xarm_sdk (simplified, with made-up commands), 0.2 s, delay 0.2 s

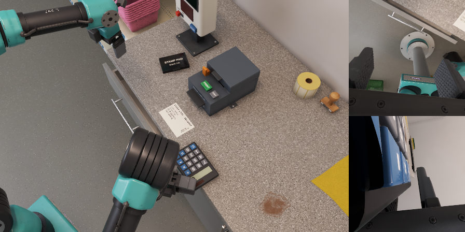R 495 -166 9, 45 -89 -1, 2 0 100, 31. L 622 286 251, 0 0 -100, 0 -100 0, 94. Camera 254 -388 1001, 35 38 -86, 67 -74 -6
right.set_servo_cartesian([494.6, -165.9, 9.0, 90.6, 0.9, 27.0])
right.set_gripper_position(284)
left.set_servo_cartesian([622.2, 285.8, 251.4, 179.9, -0.1, -0.1])
left.set_gripper_position(850)

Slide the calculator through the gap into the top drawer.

right.set_servo_cartesian([496.2, -165.6, 8.4, 89.9, 0.3, 27.1])
left.set_servo_cartesian([622.4, 285.9, 251.4, 179.9, 0.0, -0.1])
